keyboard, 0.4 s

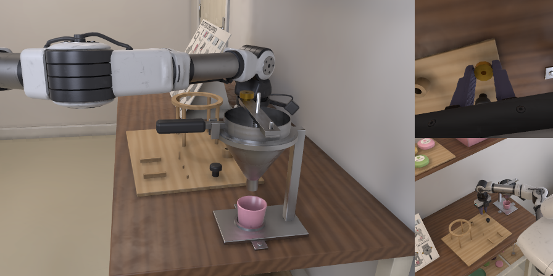R 101 386 801, 1 100 0, 21 0 -98, 25. Camera 429, 1 38 93, 100 -2 0

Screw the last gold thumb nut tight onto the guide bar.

> a30 r75 q11 x24
